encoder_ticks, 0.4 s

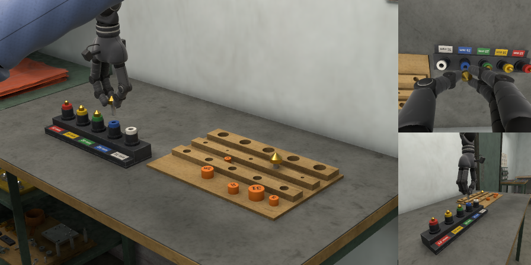R joints 118 24 -108 120 -68 19 90, 620 -3 152, 0 6 -100, -11 99 6, 11, tips 0 -17 176, 15 16 177, -15 18 178. Torso joints 623. Camera -222 -1445 751, 57 72 -39, 78 -63 -4
3396,2325,818,3416,1269,2260,3067,11,0,-17,176,15,16,177,-15,18,178,623

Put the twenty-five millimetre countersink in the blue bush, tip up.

3385,2323,816,3419,1273,2250,3071,0,0,11,161,15,-4,168,-15,-7,167,623
